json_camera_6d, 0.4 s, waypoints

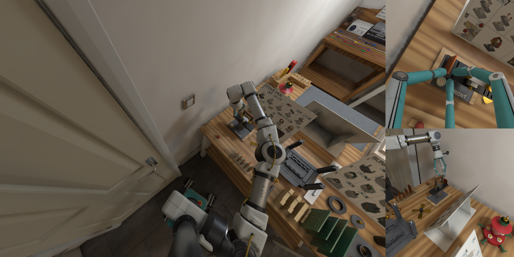R 337 -131 975, 37 22 90, 61 67 -41, 14, tips 0 -14 200, 12 7 199, -11 7 199. Base. Camera 995, 0 -47 -88
{"arm": {"position": [0.337, -0.131, 0.975], "rotation": [0.699, -0.707, -0.111, 0.614, 0.672, -0.414], "gripper": 0.014, "thumb": [0.000, -0.014, 0.200], "index": [0.012, 0.007, 0.199], "middle": [-0.011, 0.007, 0.199]}, "base": [0.000, 0.000, 0.000]}

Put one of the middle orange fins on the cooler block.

{"arm": {"position": [0.348, -0.124, 1.001], "rotation": [0.699, -0.706, -0.112, 0.614, 0.673, -0.413], "gripper": 0.014, "thumb": [0.000, -0.013, 0.200], "index": [0.011, 0.007, 0.199], "middle": [-0.012, 0.007, 0.200]}, "base": [0.000, 0.000, 0.000]}
